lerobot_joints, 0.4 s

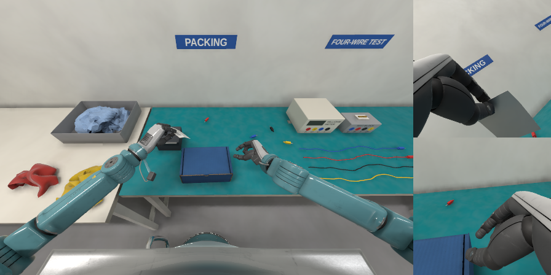R joints 22 49 -51 128 0 -54 111, 445 -127 141, 30 65 -70, 92 -39 3, 10, tips 15 29 124, 15 64 126, 6 44 75. L joints 11 43 -32 116 -33 -8 73, 501 133 202, 67 -45 -58, -50 30 -81, 0, tips 15 -41 124, 17 -51 125, 6 -44 63. Torso joints 344. Base. Head 0 50. Camera 132 0 615, 64 0 -77, 0 -100 0
{"right_j1.pos": 21.6, "right_j2.pos": 49.3, "right_j3.pos": -50.6, "right_j4.pos": 128.1, "right_j5.pos": 0.2, "right_j6.pos": -53.8, "right_j7.pos": 111.2, "right_grip.pos": 10, "right_thumb_x.pos": 15.1, "right_thumb_y.pos": 28.8, "right_thumb_z.pos": 124.5, "right_index_x.pos": 15.1, "right_index_y.pos": 63.9, "right_index_z.pos": 125.6, "right_middle_x.pos": 6.1, "right_middle_y.pos": 43.8, "right_middle_z.pos": 74.7, "left_j1.pos": 11.1, "left_j2.pos": 42.6, "left_j3.pos": -32.2, "left_j4.pos": 115.7, "left_j5.pos": -33.2, "left_j6.pos": -7.8, "left_j7.pos": 72.5, "left_grip.pos": 0, "left_thumb_x.pos": 14.9, "left_thumb_y.pos": -40.7, "left_thumb_z.pos": 123.6, "left_index_x.pos": 17.2, "left_index_y.pos": -51.0, "left_index_z.pos": 125.3, "left_middle_x.pos": 6.4, "left_middle_y.pos": -44.1, "left_middle_z.pos": 63.1, "t1.pos": 344.1, "forward.pos": 0.0, "left.pos": 0.0, "turn_left.pos": 0.0, "pan.pos": -0.1, "tilt.pos": 50.4}

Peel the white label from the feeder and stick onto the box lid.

{"right_j1.pos": 21.6, "right_j2.pos": 49.3, "right_j3.pos": -50.6, "right_j4.pos": 128.1, "right_j5.pos": 0.2, "right_j6.pos": -53.8, "right_j7.pos": 111.2, "right_grip.pos": 10, "right_thumb_x.pos": 15.0, "right_thumb_y.pos": 29.0, "right_thumb_z.pos": 124.5, "right_index_x.pos": 15.0, "right_index_y.pos": 63.8, "right_index_z.pos": 125.6, "right_middle_x.pos": 6.1, "right_middle_y.pos": 43.7, "right_middle_z.pos": 74.8, "left_j1.pos": 27.7, "left_j2.pos": 46.7, "left_j3.pos": -47.1, "left_j4.pos": 105.8, "left_j5.pos": -27.6, "left_j6.pos": 16.7, "left_j7.pos": 77.3, "left_grip.pos": 0, "left_thumb_x.pos": 16.0, "left_thumb_y.pos": -49.4, "left_thumb_z.pos": 120.5, "left_index_x.pos": 18.6, "left_index_y.pos": -41.2, "left_index_z.pos": 121.5, "left_middle_x.pos": 6.4, "left_middle_y.pos": -44.9, "left_middle_z.pos": 62.6, "t1.pos": 344.1, "forward.pos": 0.0, "left.pos": 0.0, "turn_left.pos": 0.0, "pan.pos": -0.1, "tilt.pos": 50.4}
